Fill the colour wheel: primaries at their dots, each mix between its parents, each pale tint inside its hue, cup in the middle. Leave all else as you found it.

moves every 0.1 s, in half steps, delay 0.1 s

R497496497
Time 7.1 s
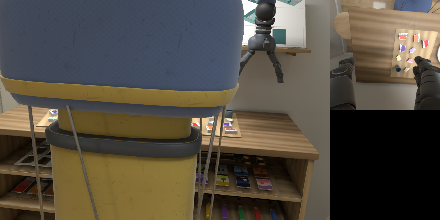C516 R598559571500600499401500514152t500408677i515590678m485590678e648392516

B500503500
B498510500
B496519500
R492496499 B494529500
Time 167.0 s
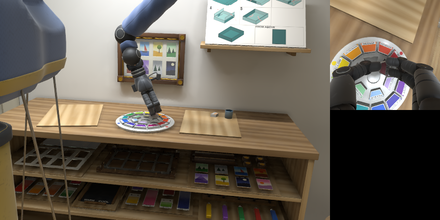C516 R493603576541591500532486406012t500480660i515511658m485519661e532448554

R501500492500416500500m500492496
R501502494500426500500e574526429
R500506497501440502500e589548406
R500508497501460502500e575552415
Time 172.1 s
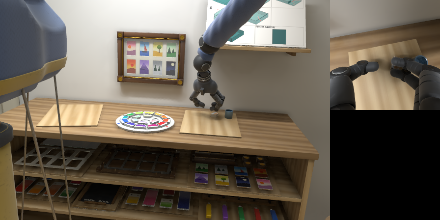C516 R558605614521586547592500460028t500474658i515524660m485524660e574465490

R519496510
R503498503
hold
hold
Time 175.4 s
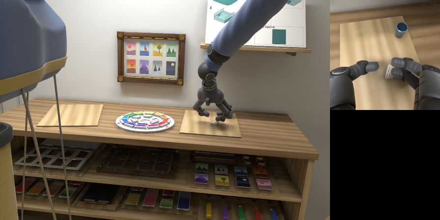C516 R556606582521585549592500461029t500474658i515524660m485526662e580464461

hold
Rm500499499
hold
hold
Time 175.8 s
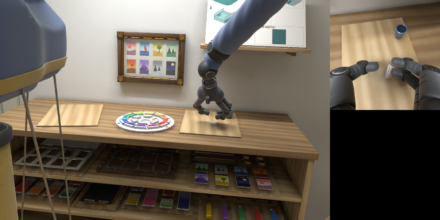C516 R556605582521585549592500461028t500474658i515524660m485525660e580464461

R499496496497502503500
R499496496492504506500
R502494493483508517500
R505496491471514524500
R510496487459520531500e492484569
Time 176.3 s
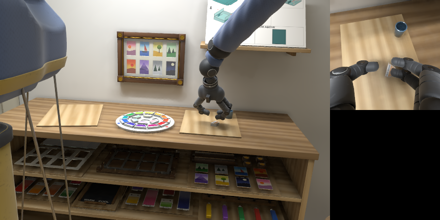C516 R556605581516590541590504457028t500474658i515524660m485525660e580463464

R511496488453524534500e487484591
R510498487456522528500
R507502489462518520500
R504504492476512512500
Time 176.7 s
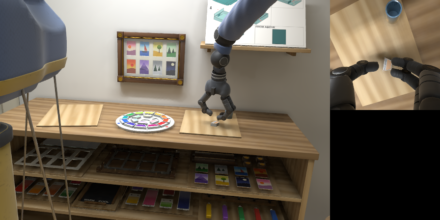C516 R558606577500599512581507442028t500474658i515524660m485525660e577461479

R499504496487506506500
R498502494
R499500498
hold
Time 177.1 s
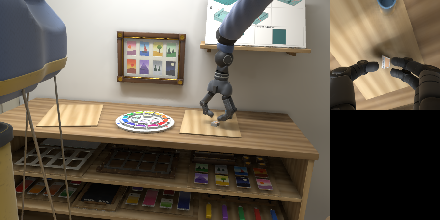C516 R558607577496600503579505438028t500474658i515524660m485525660e576461483

hold
hold
R497506497
R498514494
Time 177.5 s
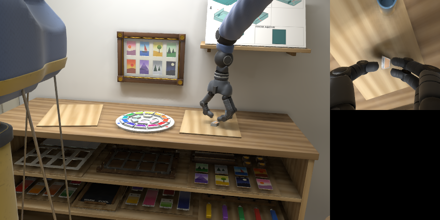C516 R558607577496600503579505438028t500474658i515524660m485525660e576461483

R498518494
R497516497t500504500i500496500m500496500
R496510498t500510500i500495500m500490500
R497504500t500504500i500495500m500495500
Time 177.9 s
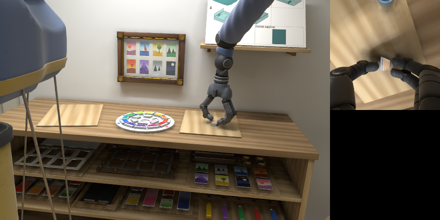C516 R558611576496600503579505438024t500476658i515522660m485523660e576463484

Rt500503500i500495500m500495500
Rt500498499i500500499m500499499
Rt500501498i500499499m500498499
Rt500504497i500498498m500496498
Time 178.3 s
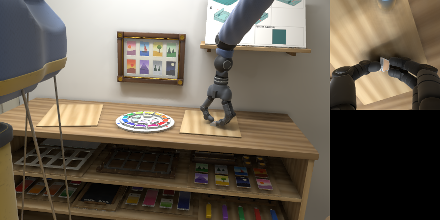C516 R558612576496600503579505438018t500478659i515519660m485518660e576463485

R499496498t500505497i500496498
R497492497t500506498i500496499m500495499
R497486497
R494474499500504500500i500496499
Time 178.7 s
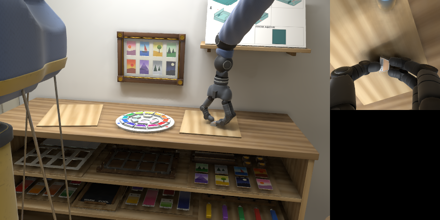C516 R558611576496600503579505438017t500479658i515518659m485518660e576462484

R487466500500510500500t500506497i500495498m500494497
R464466504500530500500
R441474504500552500500
R424484508500568500500e493506524
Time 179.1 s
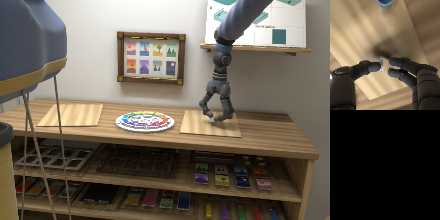C516 R554606577496600504569505428017t500479659i515518660m485518660e576462483

R414492511500576500500e491504533
R409496512500578503500
R410498510500580503500
R412496510500580500500
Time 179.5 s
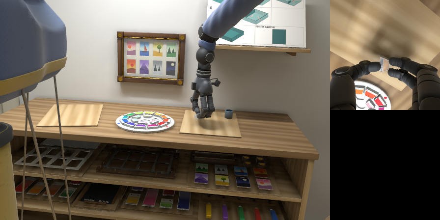C516 R536605579499600505521505402017t500479659i515518660m485518660e574463489

R412498510500578500500
R411496511500578503500e481514552
R411496511500580503500e477512557
R412496513498580501500e472516564
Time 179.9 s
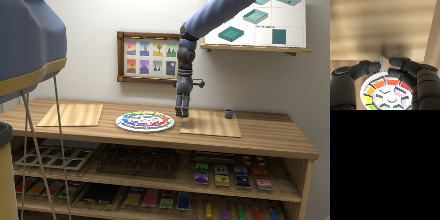C516 R519605582501600505465505406017t500479659i515518660m485518660e570466500

R415498510498578501500e470520564
R415498510500576500500
R418500508500572500500
R427502508500566500500
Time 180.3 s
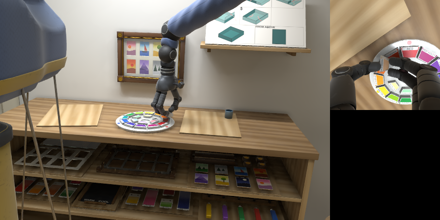C516 R501605584504600503421505439017t500479659i515518660m485518660e564470513

R451504507500544500500
R476506502500522500500
hold
R497500497
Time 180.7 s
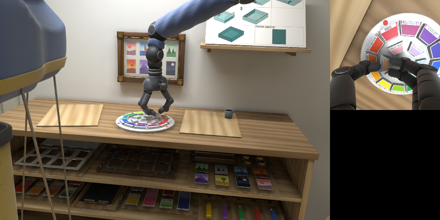C516 R493606585505600502407505462017t500479659i515518660m485518660e561473519

hold
hold
hold
R496504501498500504500
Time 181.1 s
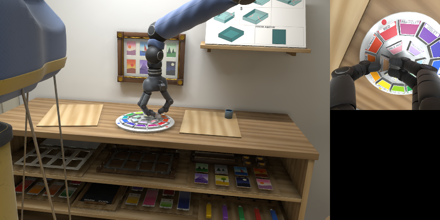C516 R493607585505600502408505462017t500479659i515518660m485518660e561473519

R493510501498502507500
R496514498
R497514497
R496510498
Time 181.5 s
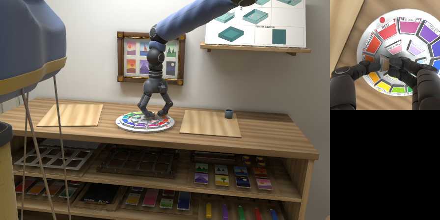C516 R492610585502600501407502463017t500479659i515518660m485518660e560475518

R497506500t500505498i500496498m500496498
Rt500502499i500499499m500499499
Rt500499500i500501500m500501500
Rt500498500i500503500m500502500
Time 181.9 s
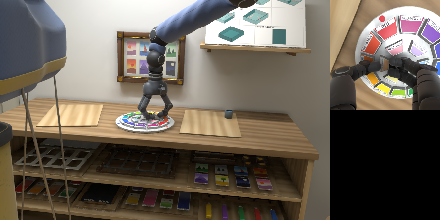C516 R492611585502600501407502463017t500479659i515518660m485518660e560475518

Rt500496500i500504500m500504500
Rt500497500m500504500
hold
hold
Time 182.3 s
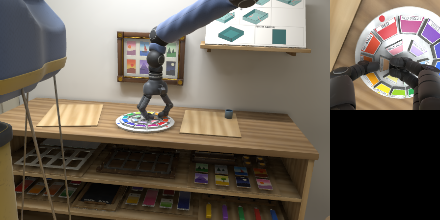C516 R492611585502600501407502463024t500476659i515522660m485522660e560475518

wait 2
R497494497e502496499
R499486498t500496500i500504500m500504500e503492497
R502472499t500489502i500511501m500511500e506488492
R508460501500502500500t500490501i500511500e511482485
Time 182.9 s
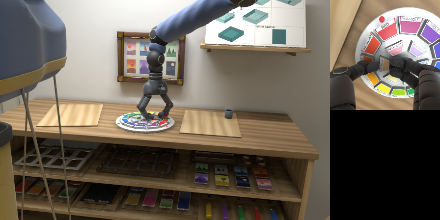C516 R492609585502600501407502463028t500473659i515524660m485524660e561474518

R534460506504508499500e518478472
R563466513509514498500t500498499i500503500
R596478519514520499500
R619490522517524499500
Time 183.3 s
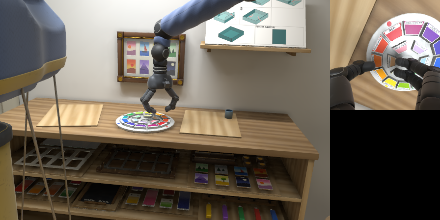C516 R502602588503600505405504470046t500465659i515533660m485533661e566470508

R630498523517526499500e537498415
R634496527520528499500e530492423
R632496529521528501500
R634496527521528501500
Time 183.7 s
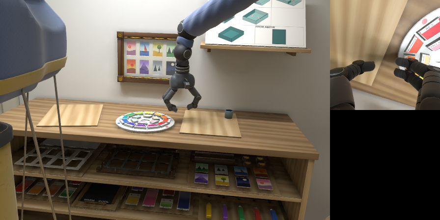C516 R529602594505599517401506489046t500465659i515533660m485533661e573468492

R634496524521528501500
R635496526521528501500e515500443
R632498526523526502500e512500451
R625496526521526503500
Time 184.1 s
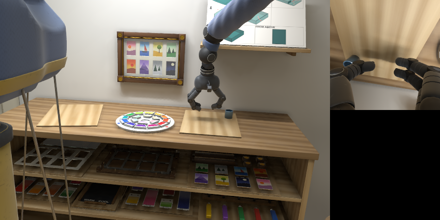C516 R557602600508595529401505510046t500465659i515533660m485533661e576468481

R607496520518522503500
R584496517515516503500
R549496509511510501500
R520496502
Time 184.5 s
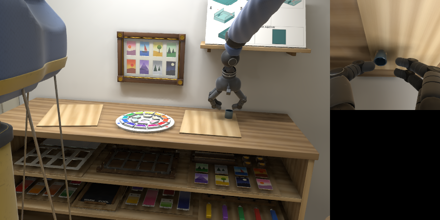C516 R578602605509592538403500524046t500465659i515533660m485533661e577469475

hold
R497496500
hold
hold
hold
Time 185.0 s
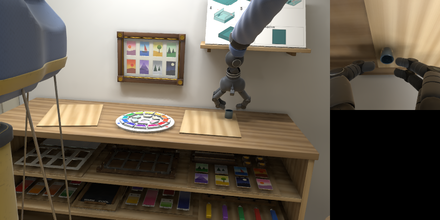C516 R580602605510591539403500525046t500465659i515533660m485533661e577469475

R494512499
R494526502
R494534502
R497530500t500503500i500496500m500495500
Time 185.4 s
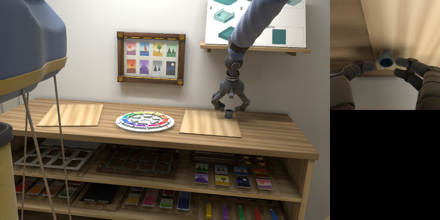C516 R579607606510591539403500525046t500465659i515533660m485533661e577472477

R499520496t500510500i500488500m500488500
R499508498t500510500
Rt500505500i500495500m500494500
Rt500498499i500499499m500500499
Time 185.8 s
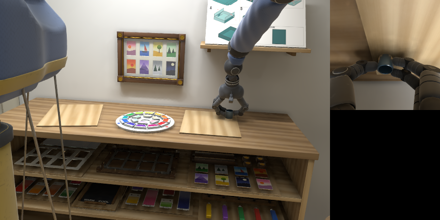C516 R579610605510591539403500525031t500472659i515526661m485524661e576473478

Rt500501498i500498498m500498498
Rt500504497i500496497m500496497
Ri500496498m500496498
R497490497t500506498i500494499m500495499
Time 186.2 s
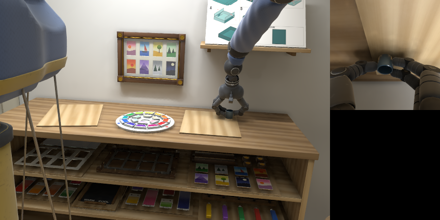C516 R579611606510591539403500525030t500472658i515525659m485523659e576473478

R497482497e500492503
R495466494
R486450486
R461446452i500494497
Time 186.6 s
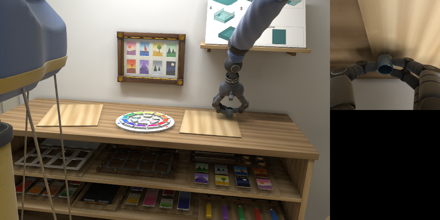C516 R578605604510591539403500525029t500472658i515525661m485523660e577470475

R433452418
R403468388
R383484376
R373496380
